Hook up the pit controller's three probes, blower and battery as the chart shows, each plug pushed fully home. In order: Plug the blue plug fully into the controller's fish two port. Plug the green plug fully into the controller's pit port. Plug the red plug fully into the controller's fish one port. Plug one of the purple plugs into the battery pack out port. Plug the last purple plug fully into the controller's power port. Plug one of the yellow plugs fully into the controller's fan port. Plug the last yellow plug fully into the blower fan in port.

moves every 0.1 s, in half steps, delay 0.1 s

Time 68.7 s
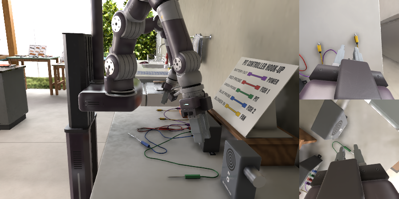C516 R541573401524595481437500423030e499460440 L524596587471596506524501597030e512478575

L491508533502468499500
L493504523502476499500
L494502516502482499500
L496500511
hold
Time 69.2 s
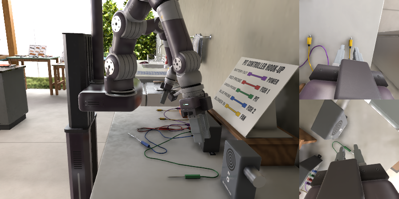C516 R541573401524595481437500423030e499460440 L522597593471596501503500600030e512480581

hold
hold
hold
hold
L495516503
L491532504500498500500
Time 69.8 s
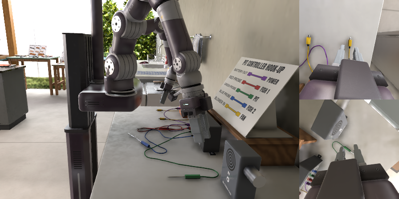C516 R541573401524595481437500423030e499460440 L522599593471596501504500600030e512481582

L491538504
L491536504
L491530504
L493524503
L495520503
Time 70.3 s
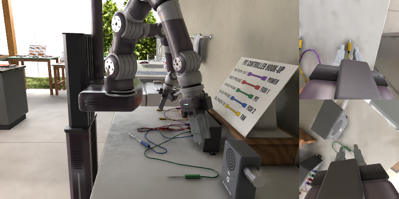C516 R541573401524595481437500423030e499460440 L520608594471596501503500600030e516488584

L494518501
L496512500
hold
hold
L498498501500500500470
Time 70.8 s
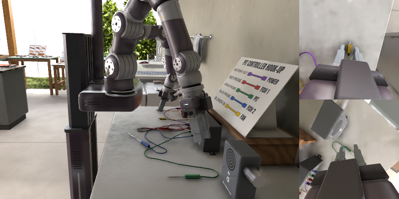C516 R541573401524595480437500423030e499460440 L520611594471596501503500600030e517490585

hold
hold
hold
hold
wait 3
L499478498500498500500
